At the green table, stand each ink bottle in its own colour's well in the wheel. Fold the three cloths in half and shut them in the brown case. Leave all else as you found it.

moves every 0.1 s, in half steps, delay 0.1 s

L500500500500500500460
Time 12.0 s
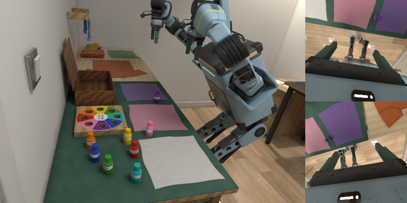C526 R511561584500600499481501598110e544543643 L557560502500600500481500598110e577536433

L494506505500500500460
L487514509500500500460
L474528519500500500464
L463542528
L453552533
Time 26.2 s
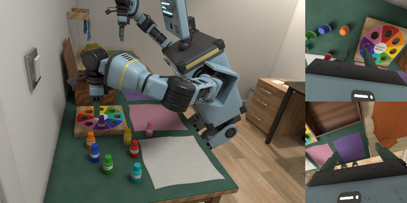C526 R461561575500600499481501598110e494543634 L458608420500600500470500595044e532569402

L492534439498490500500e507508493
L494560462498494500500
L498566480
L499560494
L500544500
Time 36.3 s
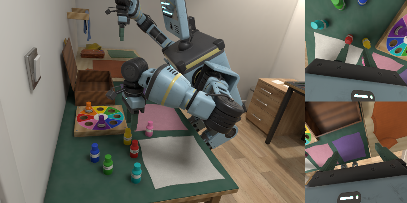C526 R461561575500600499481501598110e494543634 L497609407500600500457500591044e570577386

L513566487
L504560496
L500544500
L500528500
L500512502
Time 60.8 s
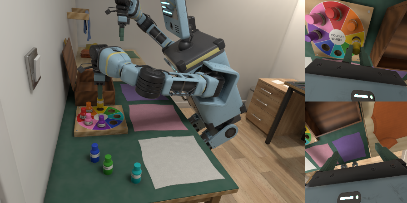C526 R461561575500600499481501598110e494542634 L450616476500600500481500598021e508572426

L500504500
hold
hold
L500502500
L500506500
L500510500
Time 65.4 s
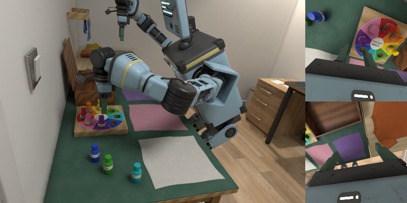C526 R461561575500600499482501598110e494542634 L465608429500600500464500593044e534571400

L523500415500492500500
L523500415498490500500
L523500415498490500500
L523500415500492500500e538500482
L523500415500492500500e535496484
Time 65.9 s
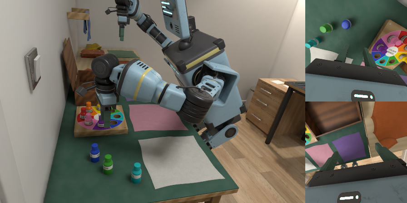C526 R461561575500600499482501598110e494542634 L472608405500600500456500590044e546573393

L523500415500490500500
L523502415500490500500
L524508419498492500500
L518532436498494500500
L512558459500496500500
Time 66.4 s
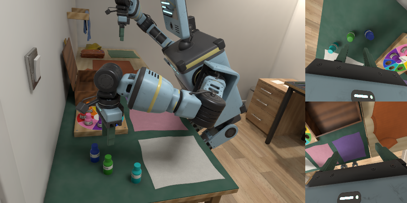C526 R461561575500600499482501598110e494542634 L478611384499600500449500586044e553574390

L506568479
L501560494
L500544500
L500528502
L500512500
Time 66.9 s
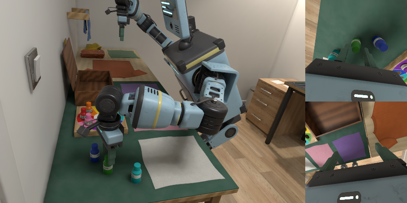C526 R461561575500600499482501598110e494542634 L479625381500600500449500586044e556579389

L500504500
hold
hold
L500498500500498500494
hold
hold
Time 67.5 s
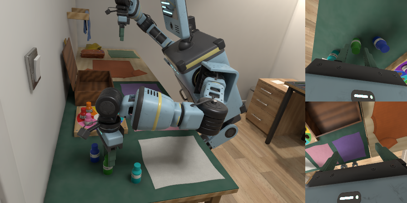C526 R461561575500600499482501598110e494542634 L479625381500600500448500585038e556579389

L500500500500502500494
hold
L500500500500500500494
hold
L500500500500500500494
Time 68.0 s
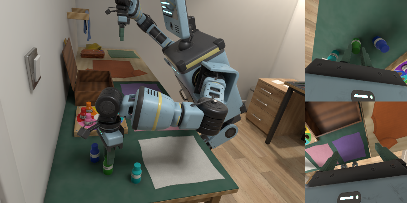C526 R461561575500600499482501598110e494542634 L479625381500600500449500586026e556579389

hold
L500502500500500500494
hold
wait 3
L498488500
L498472500
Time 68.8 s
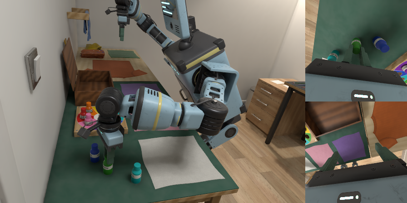C526 R461561575500600499482501598110e494542634 L479625381500600500448500586021e556579389

L498450500
L500434500e492474503
L500420500e489468507
L499420506e483472508
L497432528500502498500e487476509
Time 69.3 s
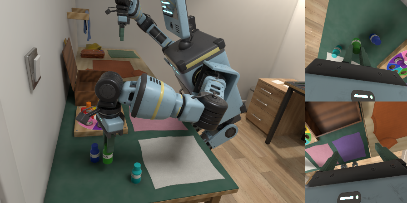C526 R461561575500600499482501598110e494542634 L479608381499600500449499586021e553573390

L493448551500506500500
L491472569500508500500
L490492581500508500500
L489502586500508500500
L489500586500510500500
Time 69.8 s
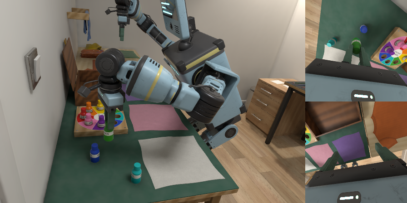C526 R461561575500600499481501598110e494543634 L477599398500600500454500589021e549570392

L489500584502510500500
L489500586502508500500
L491500583500508500500
L491500585500510500500e470490517
L489500586502510500500e464486522
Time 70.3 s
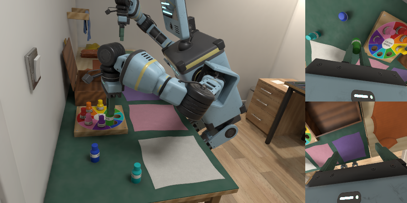C526 R461561575500600499481501598110e494542634 L473599421500600500462500592021e541569396

L489500584502508500500e462490524
L489500584500508500500e460494526
L489498584500508500500e457494531
L489498586500510500500e459490532
L491502583500510500500e458488537
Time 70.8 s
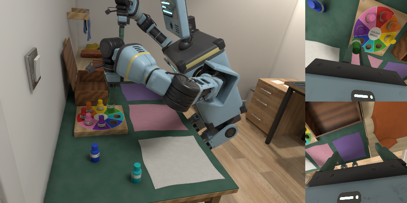C526 R461561575500600499482501598110e494542634 L470599445500600500470500595021e530566404

L489500584500510500500
L489498584502508500500
L489502584502508500500
L490510579500508500500
L492534561500506500500
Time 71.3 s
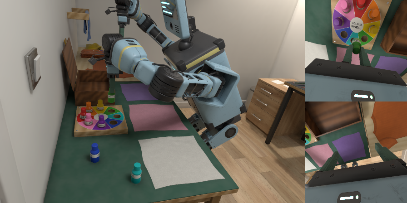C526 R461561575500600499482501598110e494542634 L466600468500600500478500598021e517565416

L496558537500504500500
L500566516
L500560504e499526494
L500544500e503514494
L500526500
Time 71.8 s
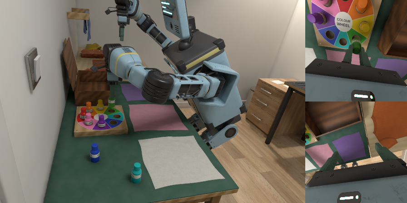C526 R461561575500600499481501598110e494542634 L465615475500600500480500598021e515571417

L500512500
hold
hold
hold
hold
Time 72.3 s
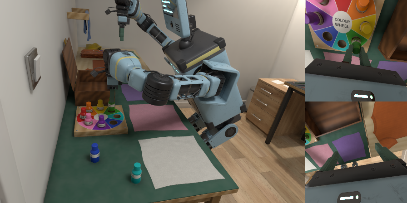C526 R461561575500600499482501598110e494542634 L465617475500600500480500598021e515572417

hold
L500502498
L500506498
L500510498
L500510500
L500510500
L500510500
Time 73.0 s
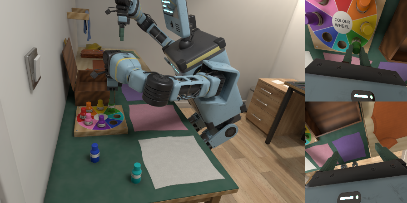C526 R461561575500600499482501598110e494542634 L465619475500600500480500598021e515573416

L502510500
L500510500
L500510500
L500510500
L500508500
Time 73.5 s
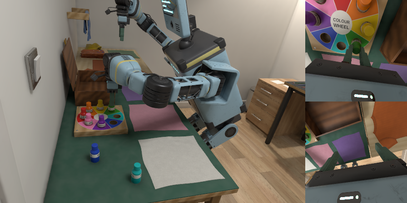C526 R461561575500600499482501598110e494542634 L465622475500600500480500598021e515575416

L500506500
L500506500
L500506500
L500500500
hold
hold
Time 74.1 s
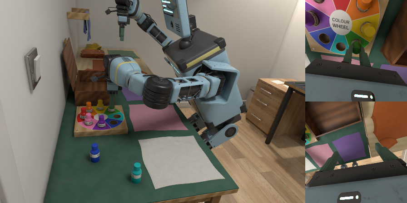C526 R461561575500600499482501598110e494542634 L465623474500600500480500598021e515575416

hold
hold
hold
L500500500500500500523
hold
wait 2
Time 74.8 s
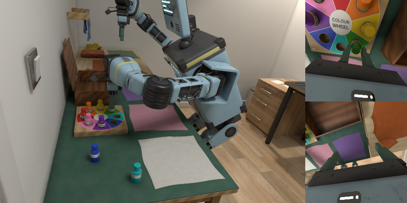C526 R461561575500600499482501598110e494542634 L465623474500600500480500598044e515575416

hold
hold
L500488500
L500472500
L500450500
L501436494
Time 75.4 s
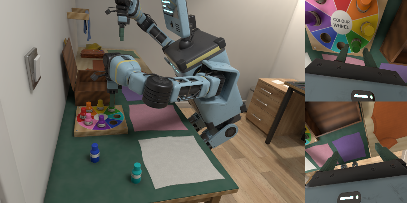C526 R461561575500600499482501598110e494542634 L465619474500600500480500598044e515572416

L509440471500498500500
L519456446500494500500
L527478427500492500500
L530494420500490500500
L530500419500490500500e559502450
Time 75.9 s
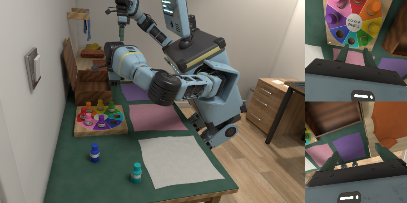C526 R461561575500600499482501598110e494542634 L470607462500600500476500597044e525570407

L528500419500490500500
L530500419500490500500
L530502419500490498500
L528500419500490498500
L528500419500490500500
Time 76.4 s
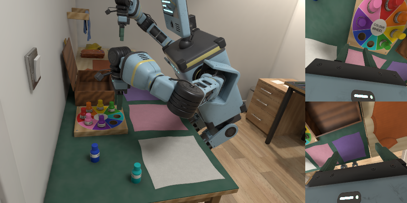C526 R461561575500600499482501598110e494541634 L479608440500600500467500594044e542572395

L530500419500490500500
L530500419500490500500
Re500502500 L530500419500490500500e558502478
L530502419498490500500e556500482
L528500419498490500500
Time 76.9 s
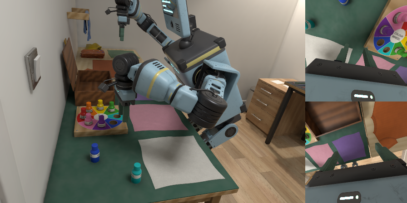C526 R461561575500600499482501598110e494542634 L487608417500600501458499591044e558573389

L528500419500490500500
L528500419500490500500
L530500419500490498500
L530500419500490498500
L528500417498490500500
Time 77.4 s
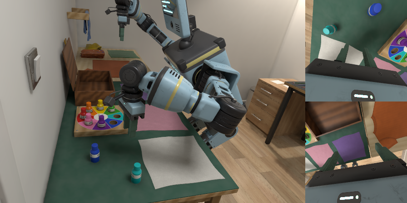C526 R461561575500600499482501598110e494542634 L496608395500600501449499586044e570576386

L528502417498490500500
L528508423500490500500
L522534439500492500500
L514558460498494500500
L508566481
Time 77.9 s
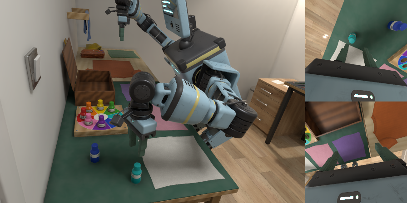C526 R461561575500600499482501598110e494542634 L503613375500600501442499582044e577578386

L502560496
L500546500
L500528500
L500512500
hold
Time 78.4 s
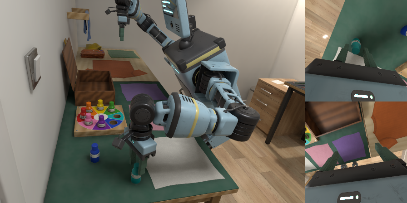C526 R461561575500600499482501598110e494542634 L503625374500600500441500581044e579580386

hold
L500500502500500500494
hold
L500500500500500500494
hold
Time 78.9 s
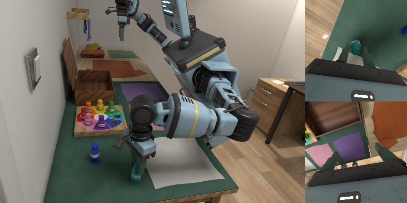C526 R461561575500600499482501598110e494542634 L504625374500600500441500581032e579580386

L500500500500500500494
hold
L500500500500500500494
hold
L498500500502500500494
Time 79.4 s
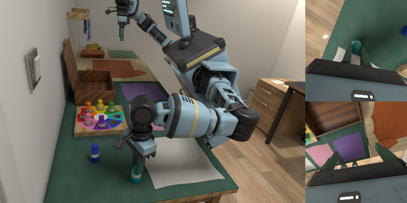C526 R461561575500600499482501598110e494542634 L504625374500600500441500581022e579580386

hold
hold
hold
L500488500
L500472500
